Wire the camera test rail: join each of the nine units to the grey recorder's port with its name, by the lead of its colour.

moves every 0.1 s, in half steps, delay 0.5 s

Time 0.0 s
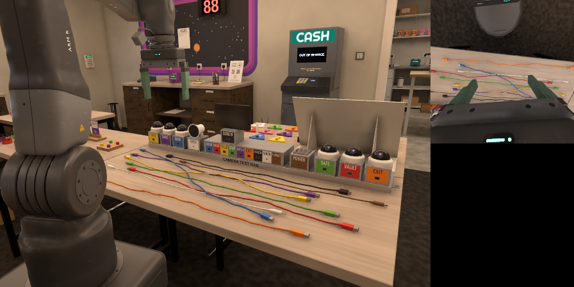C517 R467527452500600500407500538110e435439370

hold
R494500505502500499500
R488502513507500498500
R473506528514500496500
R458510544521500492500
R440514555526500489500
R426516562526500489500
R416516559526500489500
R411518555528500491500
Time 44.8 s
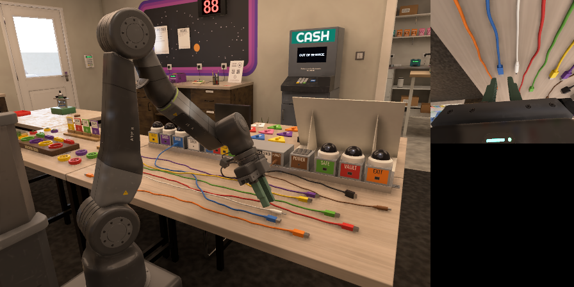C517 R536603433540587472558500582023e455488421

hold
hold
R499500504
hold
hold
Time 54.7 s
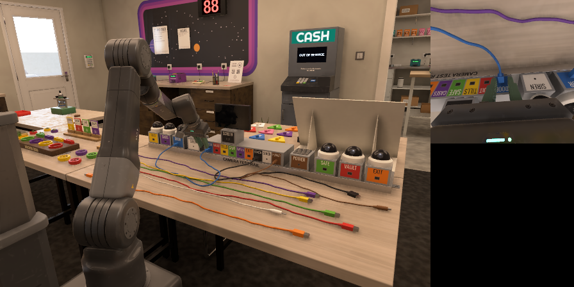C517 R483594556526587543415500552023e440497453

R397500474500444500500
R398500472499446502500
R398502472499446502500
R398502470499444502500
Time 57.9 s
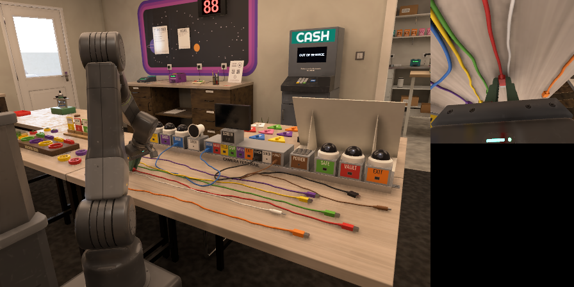C517 R410611535459587528443499418014e428495451

R511450505501504498500
R521432514500512500500
R546434536502528501500
R570448554500542500500
R585468565500552500500
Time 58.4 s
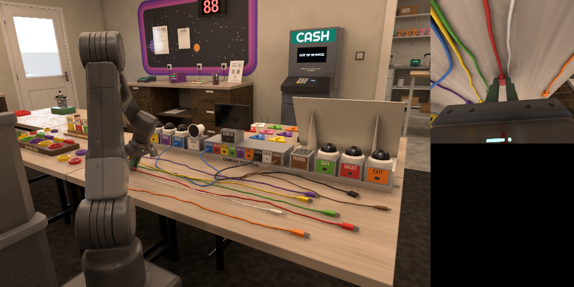C517 R410609535459587528443500418013e428495449

R590486568502556501500
R598496564502558501500
R603496553502560499500
R609496532502560499500
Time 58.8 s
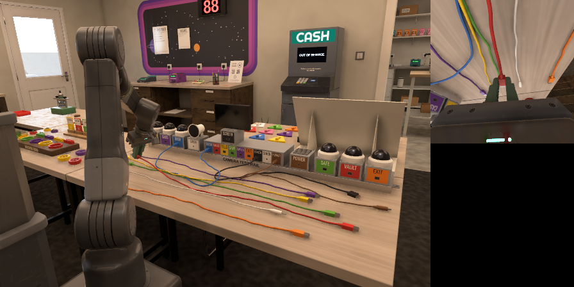C517 R419596542466587535428500430013e430493445

R614496510502558499500
R614496488500558500500
R612498466500558500500
R608498451501558498500
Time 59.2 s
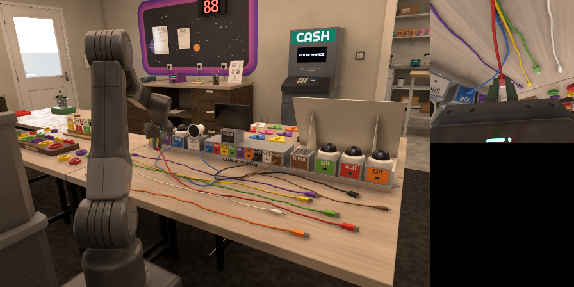C517 R440594556483587546406500466013e434495450

R604500445501558498500
R603508455501556498500
R600518473501550498500
R582528499501536498500
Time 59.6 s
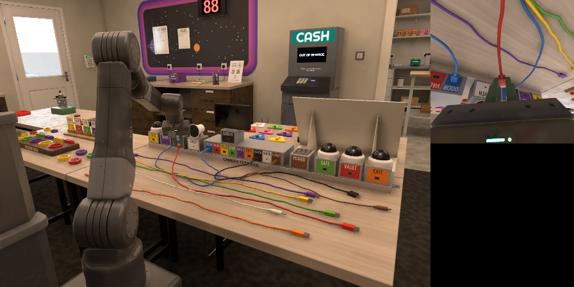C517 R464594555503587550400499508013e438495450

R557530519500522500500
R533522522500510500500
R516512515
R507504506
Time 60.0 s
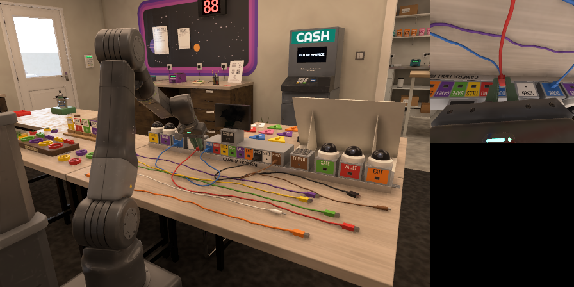C517 R485595546523586545411500546013e442495449

hold
hold
hold
R501500502
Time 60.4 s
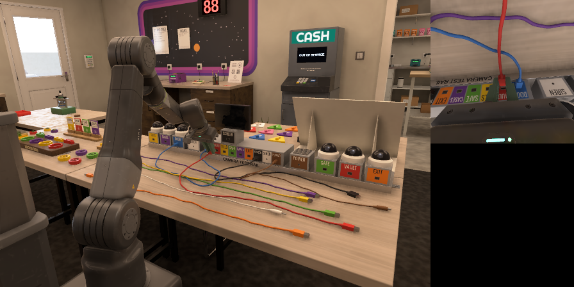C517 R494600550528586542417500555013e446499456

R502500507
R504500507
R506498508
R506498508
R506498508
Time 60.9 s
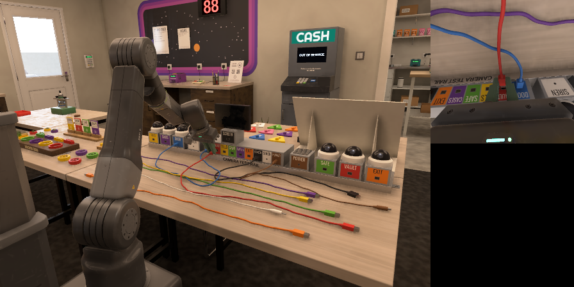C517 R495601551528586542416500555013e446499457

R506498508
R509498511
R509498511
R509500513
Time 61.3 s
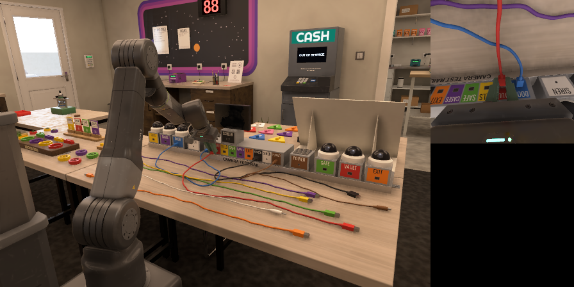C517 R496601553528586542416500555013e447500458

R509500513
R509500513
hold
hold
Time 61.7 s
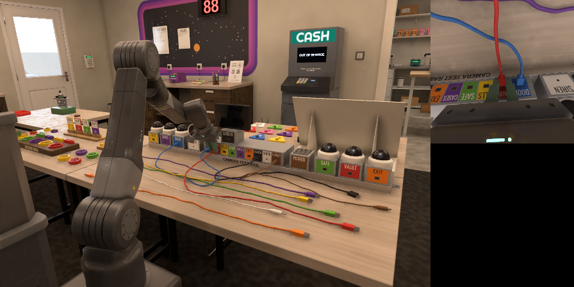C517 R497601555527587541416500555013e447501460

R504500507
R501500502
R501500498
R499500498
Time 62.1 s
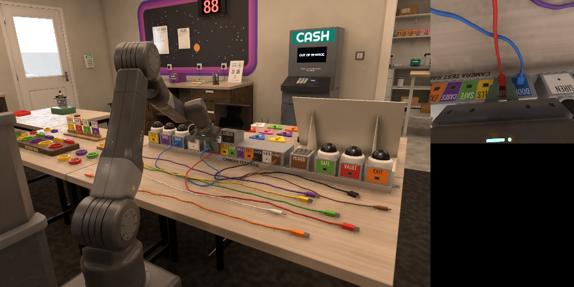C517 R497601555527587541416500555013e448502461

hold
hold
R499498498500500500510
hold
hold
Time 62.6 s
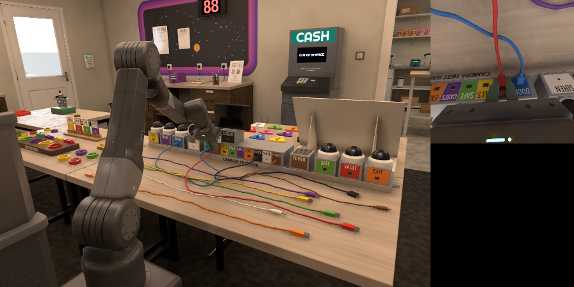C517 R497601555527587542416500555013e447501460

hold
R501498498
hold
hold
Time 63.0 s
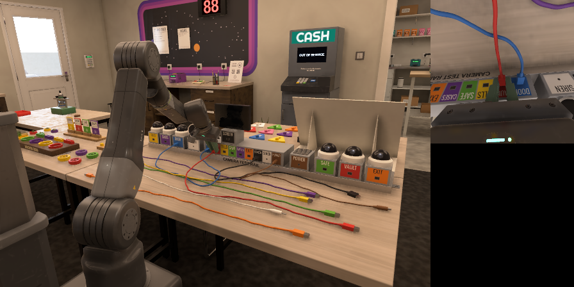C517 R497601555528586542416500555023e447501460

R496490493
R489476486
R473458478500496500500
R453448474500492500500
R425452478500478500500
R401466488500462500500
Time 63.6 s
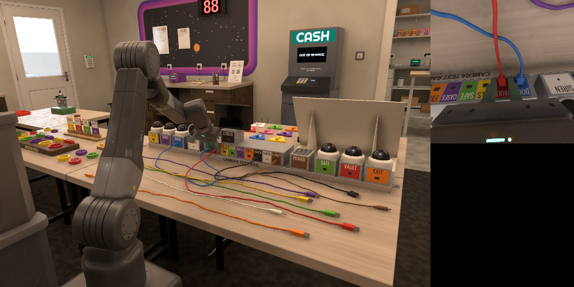C517 R497600555528586542416500555023e447501459

R387482496500450500500
R381494500500446500500
R380498504499444502500
R380500504499442502500
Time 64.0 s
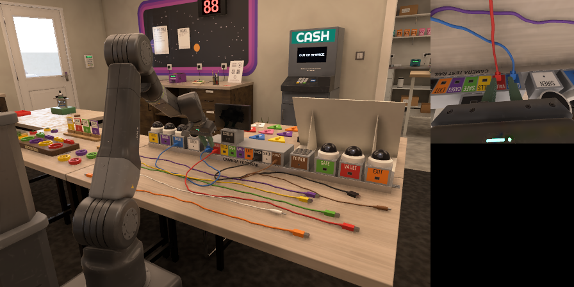C517 R487591550524586544412500548023e442495450

R380502502500442500500
R380502502500442500500
R380500502499442502500
R382502503499442502500
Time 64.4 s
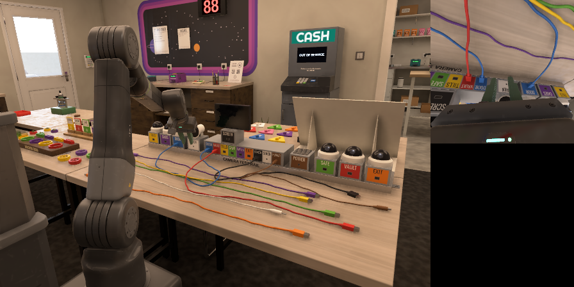C517 R462589551506586550401500512023e436492444

R383504501499442502500
R384508499499442502500
R390522499500444500500
R404540499500446500500
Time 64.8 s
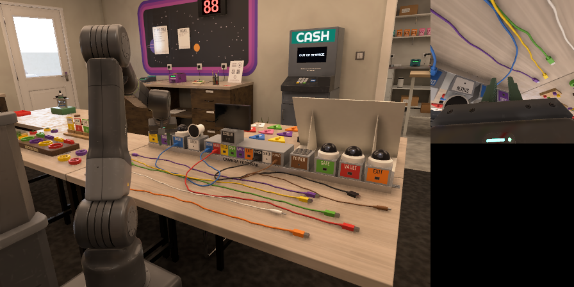C517 R437589552485587548405501470023e432492444

R434554497499454502500
R466556496499466502500
R488544497499482502500
R499528498
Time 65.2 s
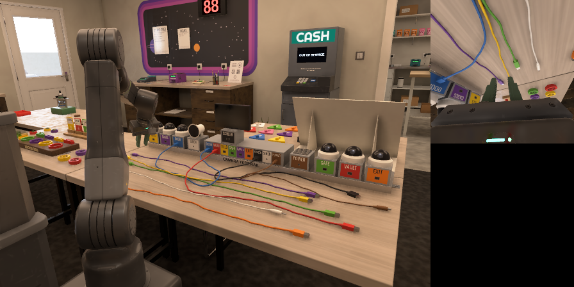C517 R412592552467587537425500434023e427494449

R501512498500498500500
hold
hold
hold
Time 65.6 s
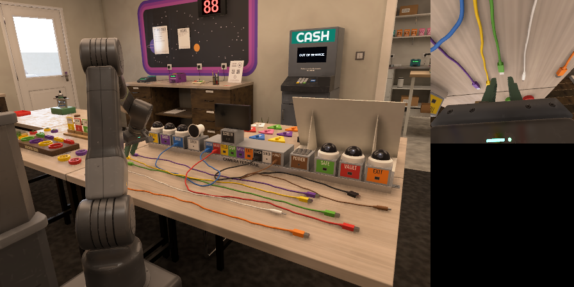C517 R402603552458587527445500417023e425499458

R502508499500502500500
R504520501500504500500
R502524501
R502522499501502498500
R501518498
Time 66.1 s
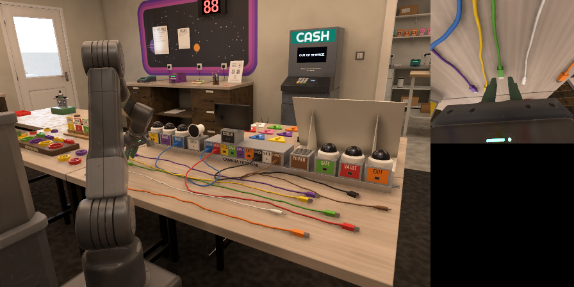C517 R402605552458587527445500416023e425500459

R501512498
hold
hold
R501496498500500500476
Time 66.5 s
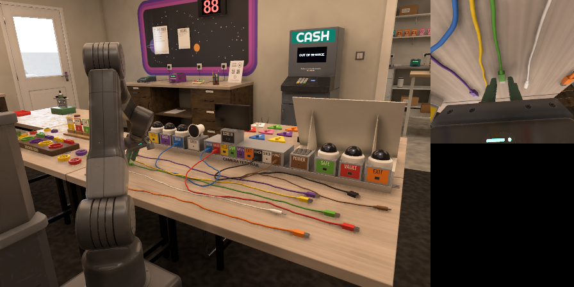C517 R403609552459587528444500417023e424501461

hold
R501498498
hold
hold
hold
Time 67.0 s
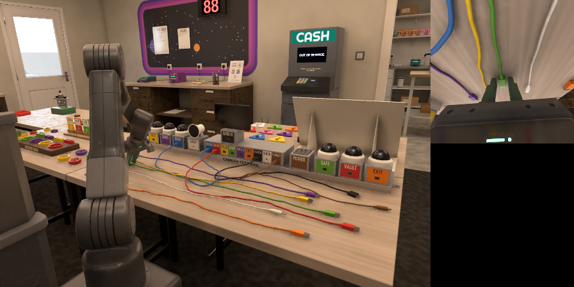C517 R403611552460587528444500417023e424502462

hold
hold
R501484498
R504468499
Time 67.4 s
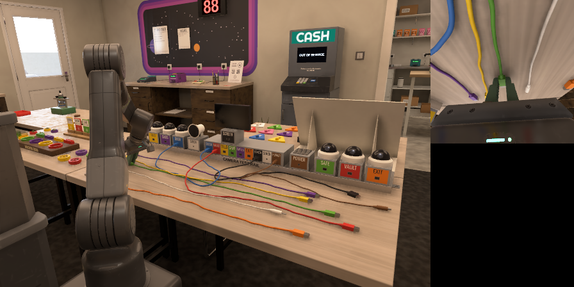C517 R403611552459587528444500417014e424502462

R519440506500506500500
R540426514500514500500
R576432531502530501500
R607456542500544500500
R628478540500554500500
R635492529502556501500
R638496505502556501500
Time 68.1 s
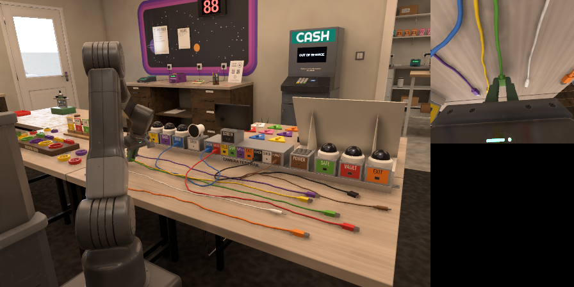C517 R405603553460587529441500419014e426499457

R639496482501556498500
R634496462501558498500
R632498449501558498500
R627496435501556498500
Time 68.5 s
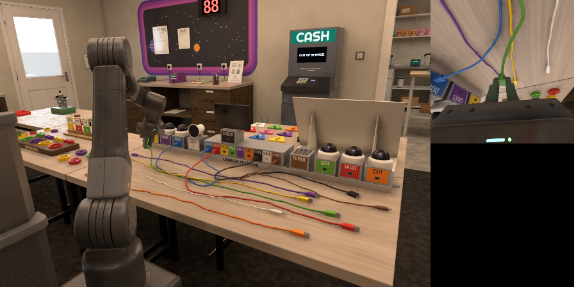C517 R429595561471587540418499443014e433498457

R623498428501556498500
R621498423501558498500
R620500425500556500500
R621506436498554499500
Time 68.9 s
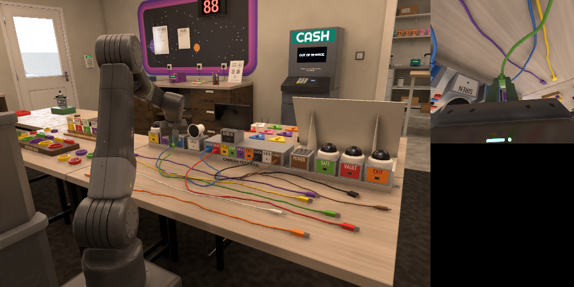C517 R458594557490587549402499481014e440495451

R618514453498550499500
R598526485499538498500
R573532515501526498500
R543528525
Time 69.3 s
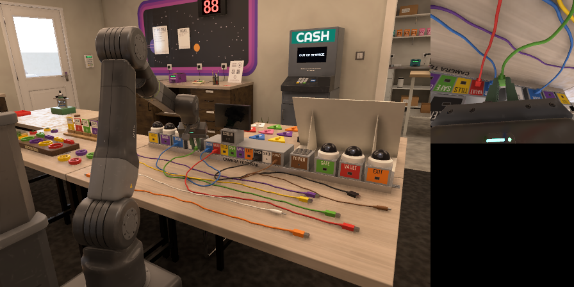C517 R484594542511587549403500523014e444492443

R522518519
R506506508
hold
hold
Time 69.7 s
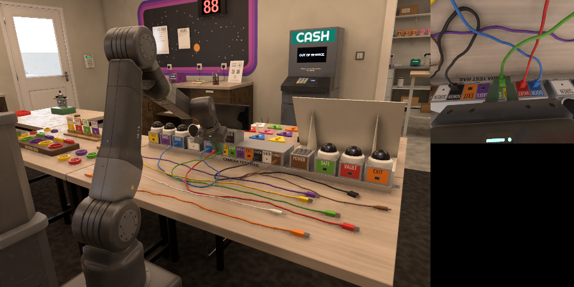C517 R507597536526587542415500552014e451496448

R501500498
hold
R501498502
R504498507500502500500
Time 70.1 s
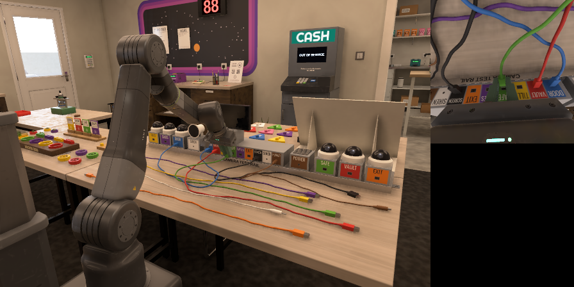C517 R511601540527587542416500555014e453498452

R505498510
R506500508
R504498507
R506498508
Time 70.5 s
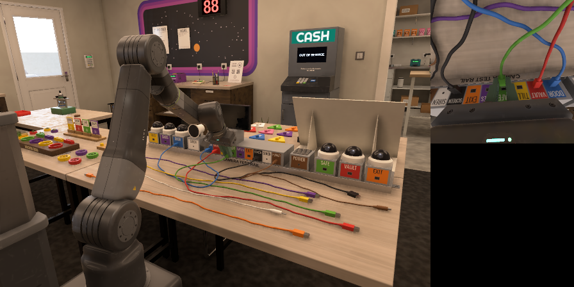C517 R511601540527587542416500555014e453498452

R508500509
R509498511
R509500513
R511500514
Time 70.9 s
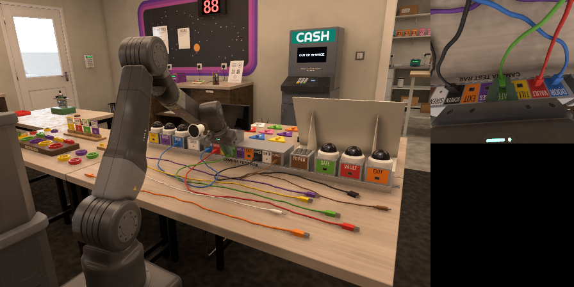C517 R513601542528587541417500555014e453499454

R512500516
R513500519
hold
hold
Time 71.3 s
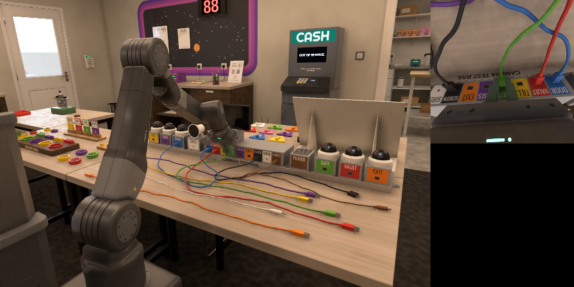C517 R513601543527587541417500556014e454500455

R507500506
R502500501
R501500498
R499500496
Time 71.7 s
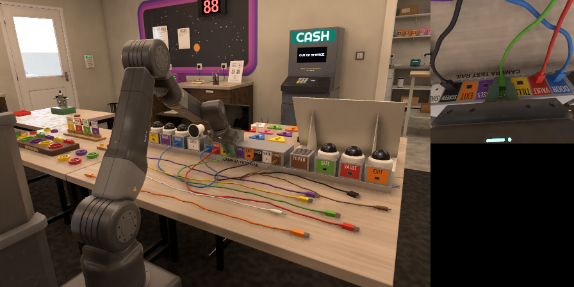C517 R514601544527588540417500555014e455500456

hold
hold
R499498496500500500510
R499498496500500500509
hold
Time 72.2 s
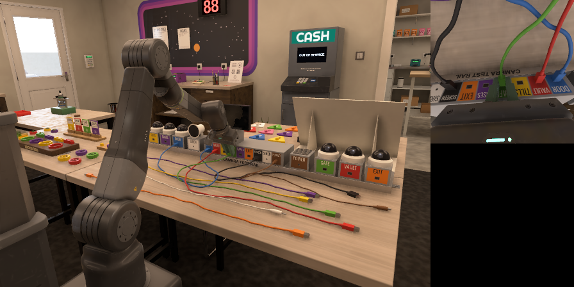C517 R514601544527587541417500555014e455500456

hold
hold
R500498500
hold
hold
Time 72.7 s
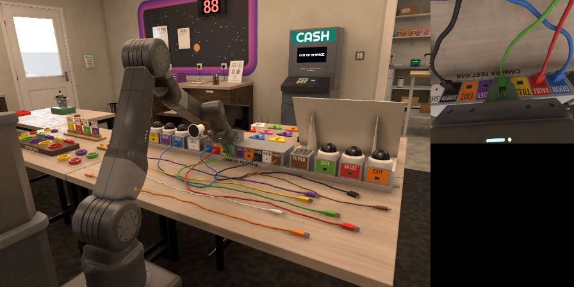C517 R514601544527587542417500555014e454500455

hold
hold
hold
R496488493
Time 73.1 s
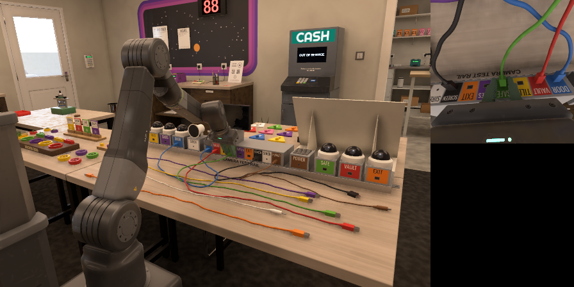C517 R514601544527587542417500555023e454500455

R492474483
R491456460500504500500
R495446438500510500496
R508452409500524500500
R525468386500540500500
R537484375500550500500
R543496375498554499500
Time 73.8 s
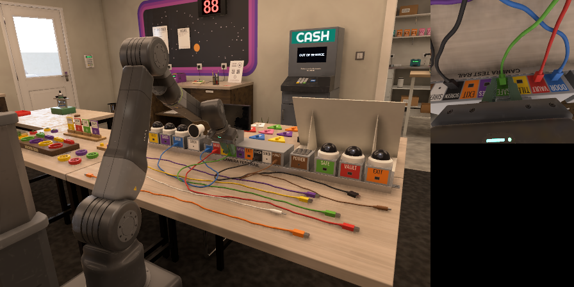C517 R513598542528587542417500555023e452497450

R545502376498556499500
R545502374498556499500
R545502374500556500500
R544502373500556500500
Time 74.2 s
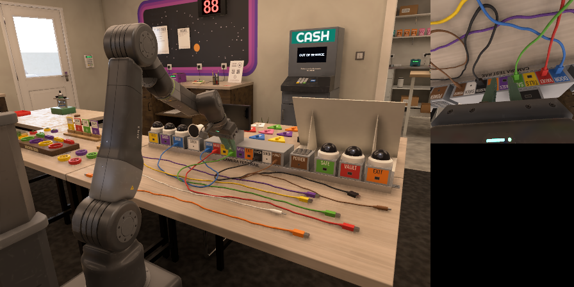C517 R516589521536587535431499572019e448490435

R544502373498556499500
R544500373498556499500
R542502373498556499500
R539506374498556499500
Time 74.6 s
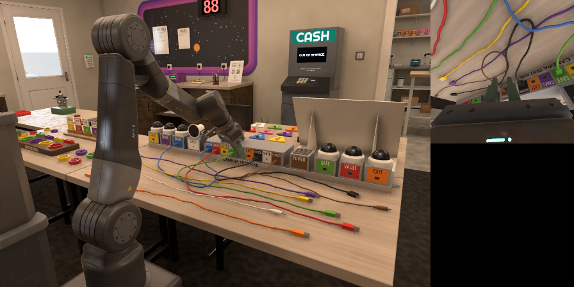C517 R525589495546587518464500593019e447488426

R537520380498556499500
R534536393500554500500
R523554423500546500500
R511562455498534499500
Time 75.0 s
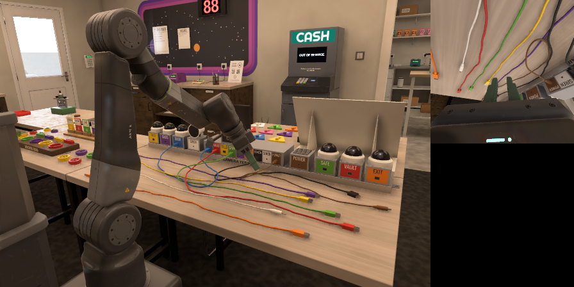C517 R534589468549587498504500600019e448487420

R504552480498520499500
R502532494
R498514499
hold
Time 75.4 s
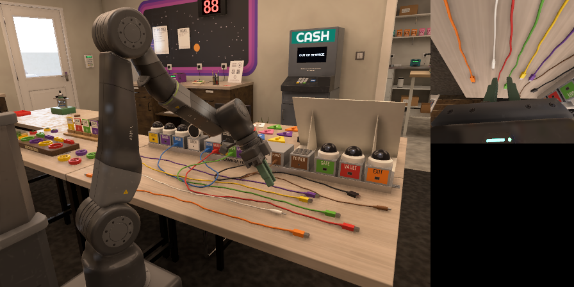C517 R542595444545587479542500591019e454488421

hold
hold
hold
hold
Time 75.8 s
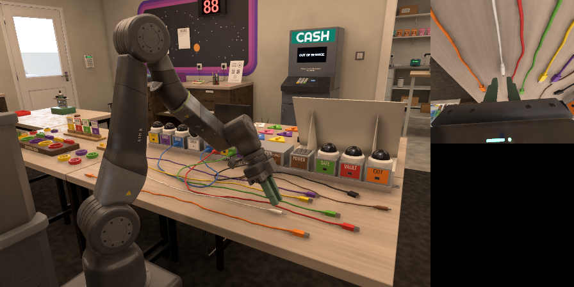C517 R543604440542587473553500584019e460490425

R499500502
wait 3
R498508501500502500500
R499520502500504500500
R499526502
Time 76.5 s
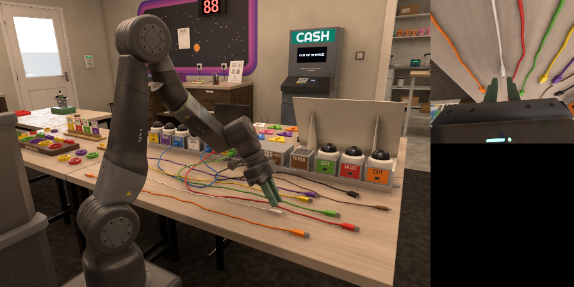C517 R543605441542587473553500585019e460490426

R498524499
R498516499
R500510500
R500506500
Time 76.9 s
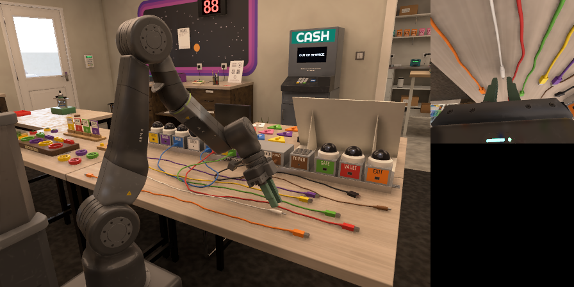C517 R543607441541587473554500584019e462491427

hold
hold
R498498499500500500481
hold
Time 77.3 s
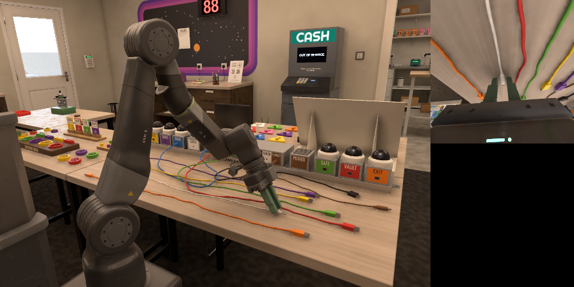C517 R543611441541587472555500584019e465492429

hold
hold
hold
hold
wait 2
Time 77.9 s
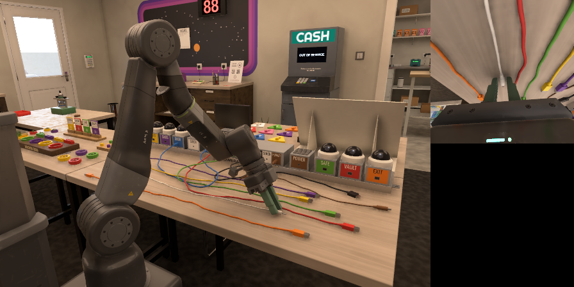C517 R543611441541587472555500584011e465492429

R498490499
R498478499
R500458506501498498500
R503442518501492498500
R508438542500476500500
R514444565500458500500
R517462582500446500500
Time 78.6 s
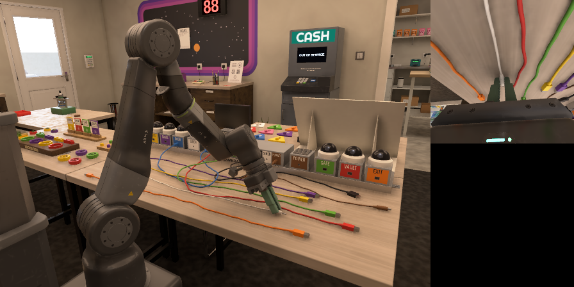C517 R543610441541587472555501584009e463492428

R519478591500442500500
R517492597500440500500
R513496598500440500500
R505498597500440500500
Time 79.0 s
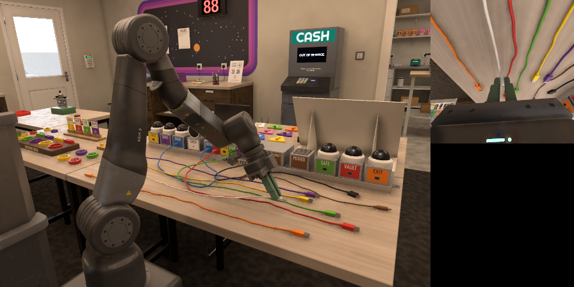C517 R544598447545587478544500590009e457489425

R498496598502438501500
R486496596502438501500
R476496595500440500500
R467498592500440500500
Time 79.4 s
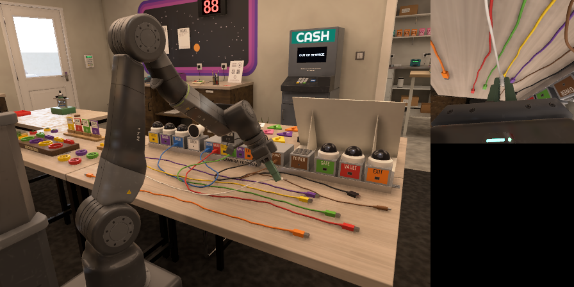C517 R548594467550587498502501600009e458490428

R465502590502440501500
R477512587502442501500
R490520585500448500500
R503526568500464500500
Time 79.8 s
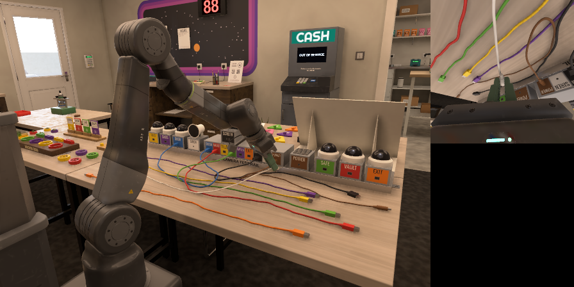C517 R547594488545587520459500591009e459491432

R513524550500480500500
R514516529
R508510515
R503504505
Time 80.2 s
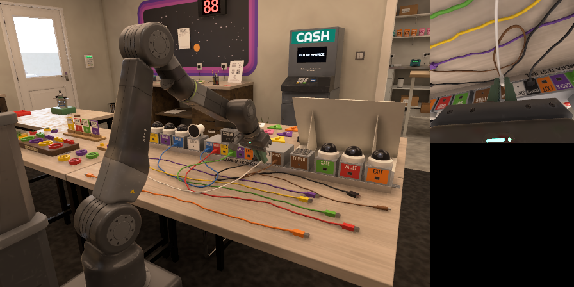C517 R542596507533587537425500566009e463495439

hold
hold
hold
hold
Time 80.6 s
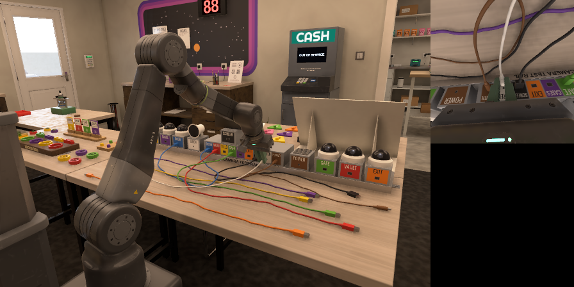C517 R544601517527587541417500555009e467499445

hold
R499498498
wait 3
R501498502
R502498507
R503498509
